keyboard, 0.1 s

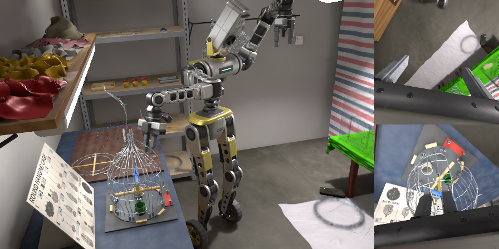R -187 577 1140, -19 94 -30, 84 0 -54, 21. L 474 260 1640, 0 100 0, 75 0 67, 110. Base. Camera 791, -2 38 92, 100 6 0

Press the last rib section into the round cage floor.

R> f5 x21
